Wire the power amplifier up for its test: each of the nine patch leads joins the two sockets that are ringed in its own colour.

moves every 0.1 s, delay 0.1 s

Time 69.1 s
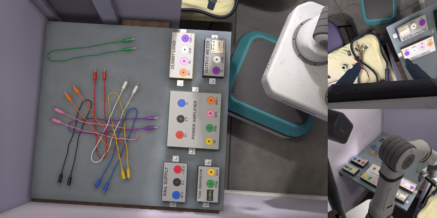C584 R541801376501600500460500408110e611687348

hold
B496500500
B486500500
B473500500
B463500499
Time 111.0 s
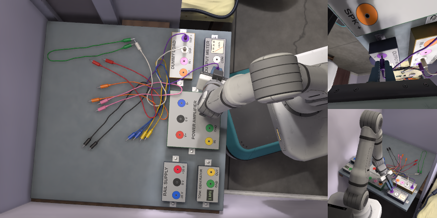C584 R545840322518577561404501528011e557705290

R499509499
R500510500
R500511500
R500508500
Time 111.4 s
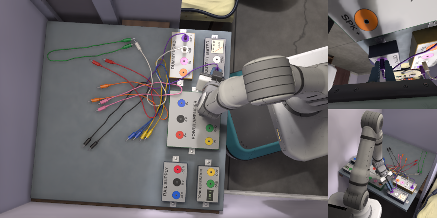C584 R545843321518576562404500528011e554707289

hold
R499503500
R500498500
R500497499
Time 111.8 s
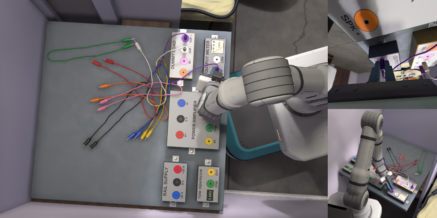C584 R545843322518576562404501528011e554707289

hold
hold
R500500500
hold
hold
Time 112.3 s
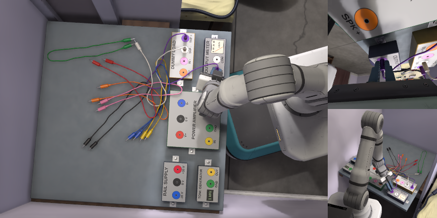C584 R545843322518577561404501528011e555707289

hold
R500500500500500500510
hold
hold
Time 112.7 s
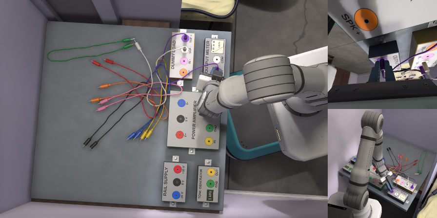C584 R545843322518577561404501528015e554707289

hold
R500497498
R499491495
R497485491
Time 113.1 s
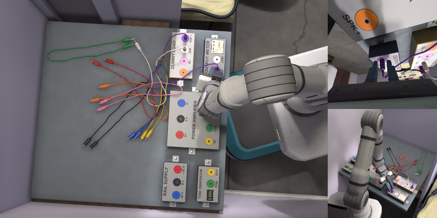C584 R545842321518577561404501528021e555707289

R496481487
R494477485499499502500
R491471487498498507500
R486466490496499513500
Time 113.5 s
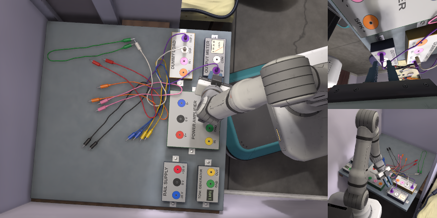C584 R543833315515578560404498527021e563701288

R477465490494500520500
R467468489491502525500
R460475489489504527500
R456482490488506526500
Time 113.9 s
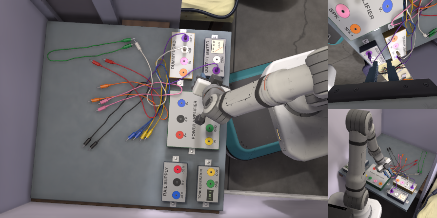C584 R532819311491585551409472530021e583691292

R453488491486507524500
R450492491484508523500
R448496492482509521500
R446500492480509519500
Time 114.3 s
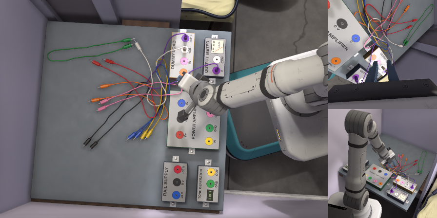C584 R511815307465587535427451548021e588690295

R444504492478509516500
R444508492477509513500
R445511493476508511500
R446515494476508508500
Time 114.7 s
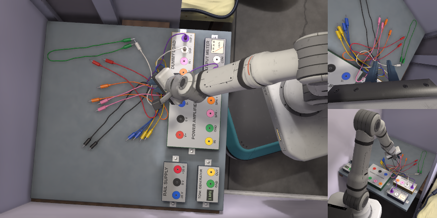C584 R488817303450585513446457572021e577693297

R448519495476507505500
R449522495477506502500
R453527496479505500500
R460532496482503498500
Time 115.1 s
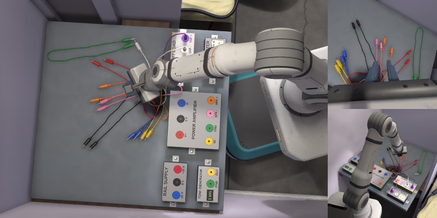C584 R466826300445583489456482588021e559703302

R469533497487502497500
R479531499492501497500
R489526499496501498500
R495518499
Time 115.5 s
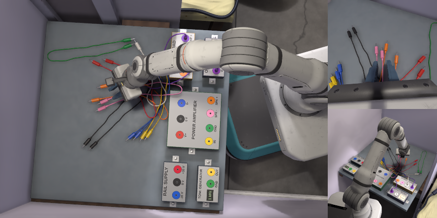C584 R454839299448582477458499591021e543716307

R499508500500500499500
hold
hold
R500500500
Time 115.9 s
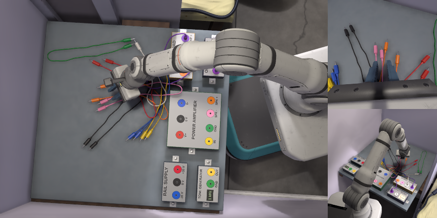C584 R454842299449583477459500591021e540720307

R497501498499500502500
R490504494498500506500
R485507491496500509500
R484511491495500511500
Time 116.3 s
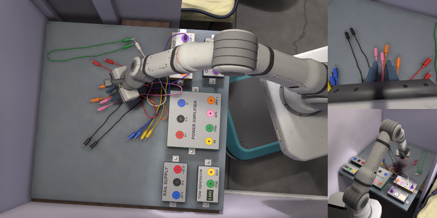C584 R451843298445579475459500591021e539721307

R487513495495500513500
R492515498495500512500
R496515500496501510500
R499514500
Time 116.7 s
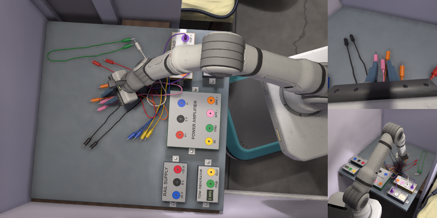C584 R446849295433567469459500591021e533729308

R500511500
R500507500
R500503500
hold
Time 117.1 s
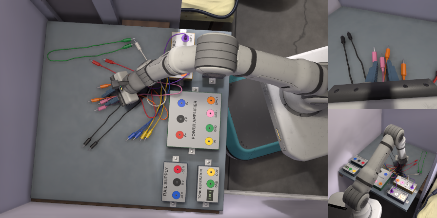C584 R446854295430565469459500591021e530733309

hold
R500501499500500500479
R499501499
hold
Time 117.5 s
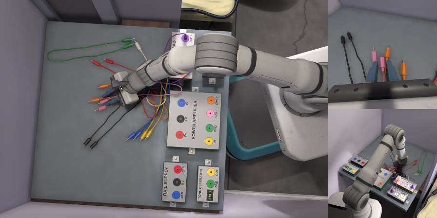C584 R446854295430565469459500591021e530733309

hold
hold
hold
hold
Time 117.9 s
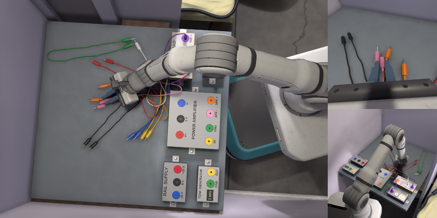C584 R446854295430565469459500591011e530733309

hold
R501491501500500501500
R503480502501500502500
R507467504502501502500
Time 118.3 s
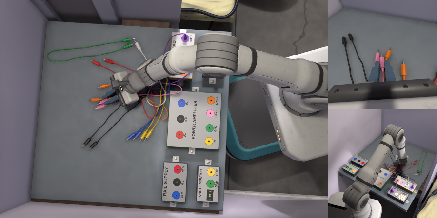C584 R446851295430564469459500591011e531733309

R513460506503502501500
R521457510506503499500
R528459514509503497500
R534462517511504494500
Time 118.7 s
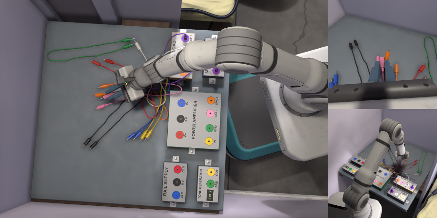C584 R453835299429565475462493592011e541719308

R538467519513505492500
R541471520515505490500
R544474521516504488500
R546478523517504485500
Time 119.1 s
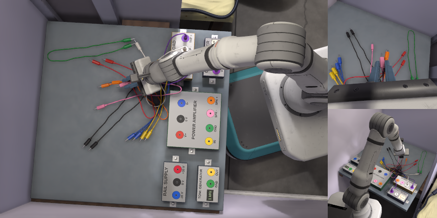C584 R470821307436577494466479592011e560703305

R548481524518505482500
R548486523518505478500
R547490522516504476500
R542495521513504474500
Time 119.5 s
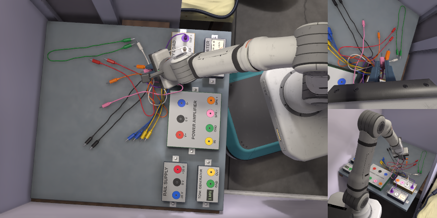C584 R490813317459589518463466587011e576694302

R538498519511504473500
R533502516509504472500
R529505514507504471500
R525510512504505471500
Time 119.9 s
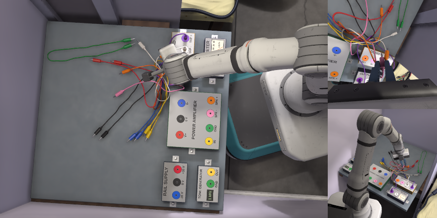C584 R506813325497594533455469584011e577694302

R521514511502505471500
R518520509501504471500
R514526507500504472500
R509531504499503478500
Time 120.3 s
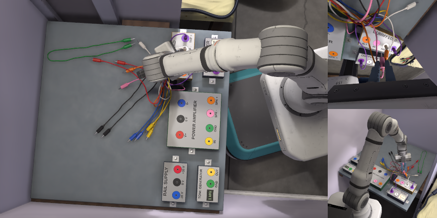C584 R514820329538586535451487586011e560702303

R506533502499502484500
R504528501500501491500
R501521500500500495500
R500511500
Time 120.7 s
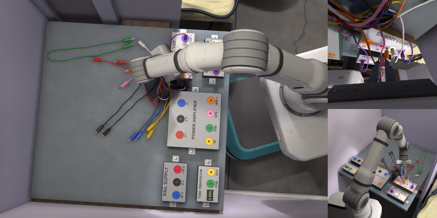C584 R516832330556576533452498588011e544716306

hold
hold
hold
hold
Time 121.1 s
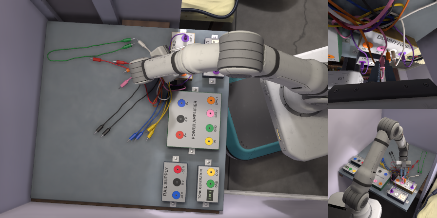C584 R516834330557575533451498587011e542718305

hold
hold
hold
hold
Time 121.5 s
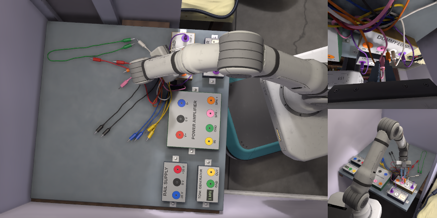C584 R516834330557575533451498587011e542718305

hold
hold
hold
hold
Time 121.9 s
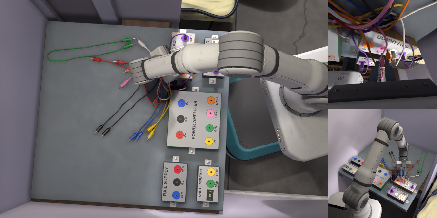C584 R516834330557575533451498587011e542718305

R501506501
R501511501
R500511501
R501509501
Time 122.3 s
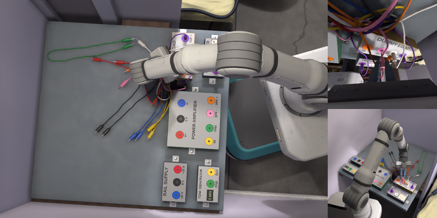C584 R516836330557575533451498587011e541719306

R500504501
R500503500
hold
hold
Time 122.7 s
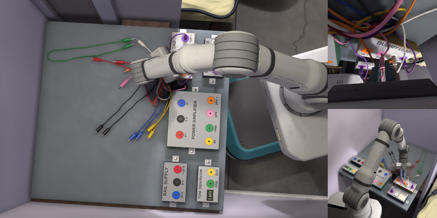C584 R516838330557575533451498587011e539720306

hold
R501504501
R501507501
R501509501
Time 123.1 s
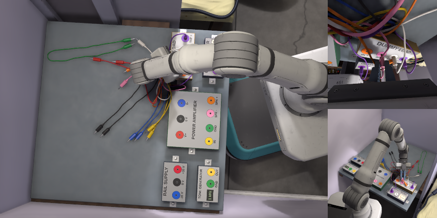C584 R516839330557576533451498587011e539721306

R500510500
R500511500
R500512501
R500510501
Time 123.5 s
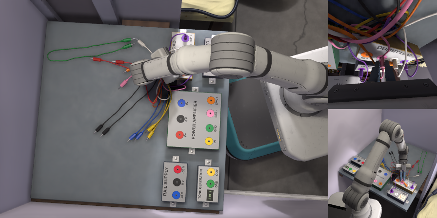C584 R516841330558575533451498587011e538723306

hold
R500505501
R500500501
R500499501
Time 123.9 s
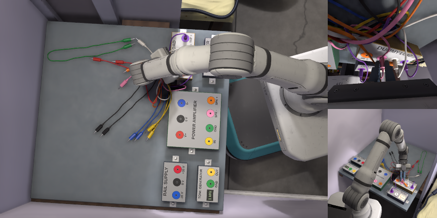C584 R516842330558575533451499587011e537723306

hold
hold
hold
R500499500500500500510
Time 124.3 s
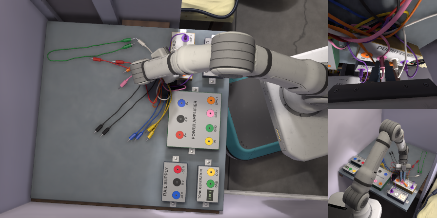C584 R516842330557576533452499587011e538722306

hold
hold
hold
R499498500
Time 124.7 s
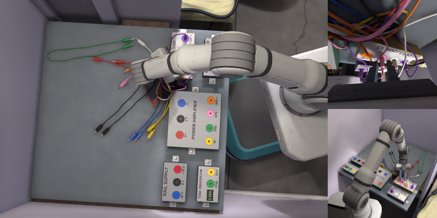C584 R516841330557576532452499587021e538722306

R496493498
R491487495
R487482492
R487478490500499503500
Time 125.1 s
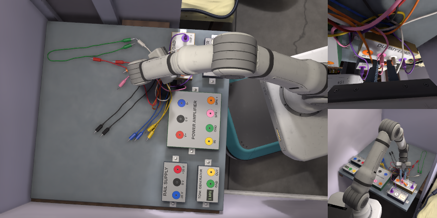C584 R514837329557576533452499587021e539721306

R488474489502496508500
R488473486503493514500
R486477480504489519500
R484483475504487523500
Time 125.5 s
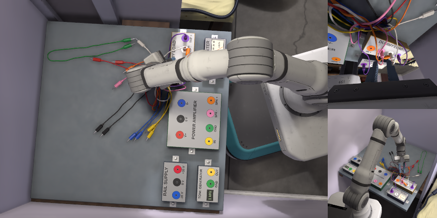C584 R508827323542582539446489583021e546713301

R483488473503486525500
R482492472500487525500
R481495470496487524500
R481498468492488524500
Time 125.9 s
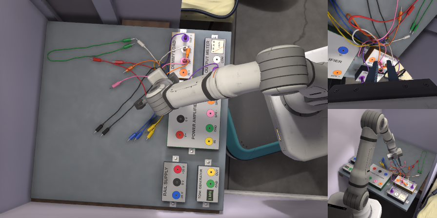C584 R501822311502589545439465571021e560702293

R481500468488488523500
R481502466485489521500
R480505465481491519500
R479508464478492516500
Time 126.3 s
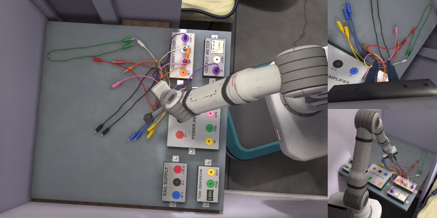C584 R492823297466591526440459568021e569697292

R479511464475492512500
R480513466475493508500
R483516470477495504500
R485517474479495500500
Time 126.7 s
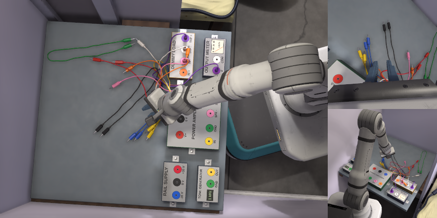C584 R484828281451587490438474574021e566699293

R487521477481495498500
R487525479483496497500
R490526484488497496500
R494523492494498497500
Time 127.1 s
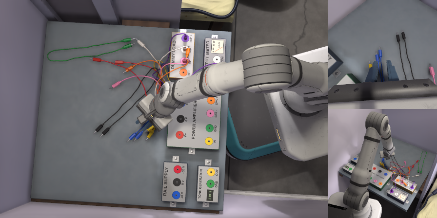C584 R479837271456583464433496574021e553707295

R498514498
R499505500500500499500
R500501500
R500500500
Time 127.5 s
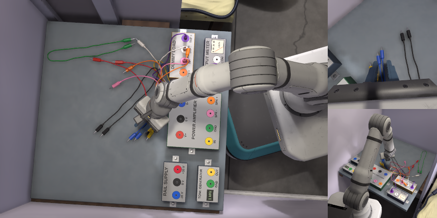C584 R478842270459583462432500573021e547712295

R500500500500500500489
R495500495
R488502488501500500500
R482505482502500498500
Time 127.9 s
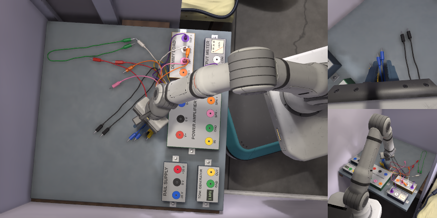C584 R477842268459583462432500573016e547713295

R478508479503500497500
R479513481503499497500
R483518485504499496500
R490519491503500497500
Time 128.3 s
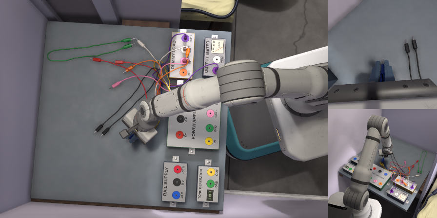C584 R468847260463586465431500573009e542718289

R496517495
R500512499
R500507500500500500500
hold
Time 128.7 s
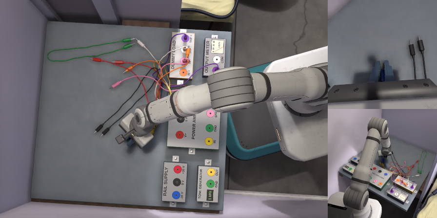C584 R466854259465587467432500573009e537724286

hold
R500499501500500500491
hold
hold
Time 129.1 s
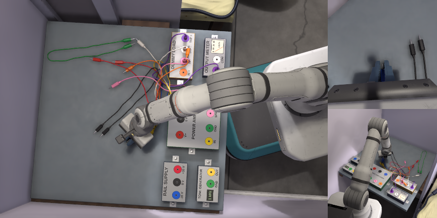C584 R466854259465588467431500573009e537725286

hold
hold
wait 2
R498500502
R496499505
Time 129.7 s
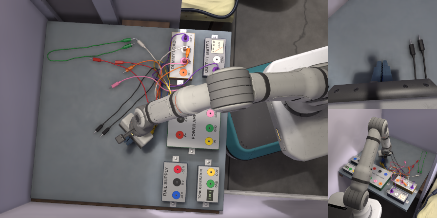C584 R466854259465588467431500573002e537725287

R494499507
R493500508500500500519
R495501506
hold
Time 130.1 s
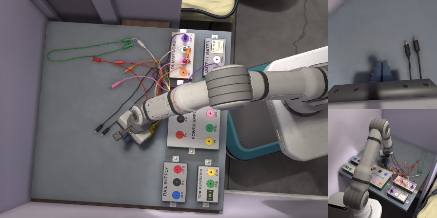C584 R464854261465588467431500573002e536725288

hold
hold
hold
hold
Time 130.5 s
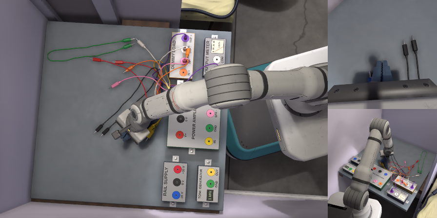C584 R463854262465588467431500573006e536726289

hold
hold
hold
hold
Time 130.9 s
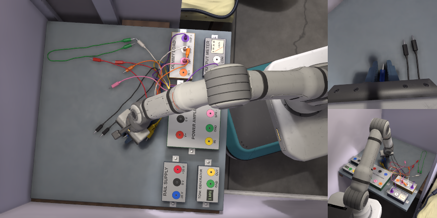C584 R463854262465588467431500573021e536726289

R503498501497502503500
R506497503494503507500
R507497506493504509500
R507498507492505510500
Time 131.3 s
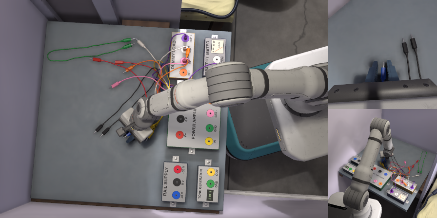C584 R465854263459583463434500575021e536725290

R508499507491506511500
R507501507490507513500
R505502506491507512500
R502501504495504508500
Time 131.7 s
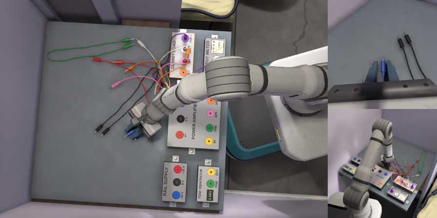C584 R468854266442569457441500581021e535725293

hold
hold
R500500500500500500479
hold
